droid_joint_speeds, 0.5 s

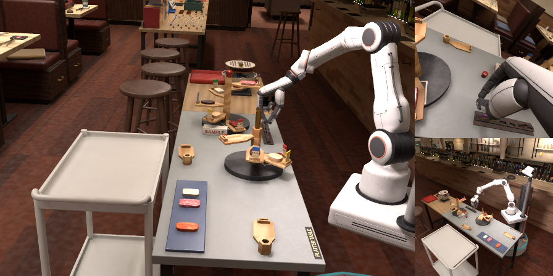R joints 37 17 103 29 62 -94, 583 -209 124, -5 16 -99, 95 30 0, 0, tips 22 57 174, 24 76 175, 9 62 101, -14 57 90, -30 56 81. Torso joints 413. Base. Camera -89 1497 789, 45 -80 -39, -86 -51 5

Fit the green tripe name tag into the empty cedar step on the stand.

[0.12, 0.34, -0.33, -0.04, 0.05, -0.52, 0.97, 0.000, 0.000, 0.000, 0.000, 0.000, 0.000, 0.000, 0.000, 0.000, 0.000, 0.000, 0.000, 0.000, 0.000, 0.000, 0.000, 0.000, 0.000, 0.000]
